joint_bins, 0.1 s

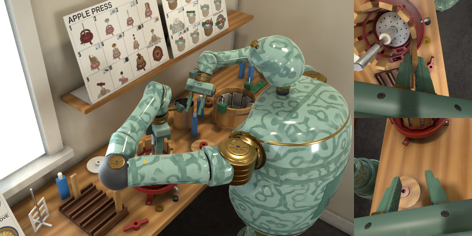R joints 90 46 -87 103 -82 75 -77, 442 -86 184, -17 64 -75, 96 27 1, 41. L joints 100 55 -79 129 -123 124 -88, 362 216 232, 0 0 -100, -87 49 0, 9. Torso joints 349. Base. Camera -287 916 1057, 51 -63 -59, -77 -63 1

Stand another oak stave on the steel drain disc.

128 128 128 128 128 128 128 94 127 128 128 128 128 127 128 0 128 128 128 128
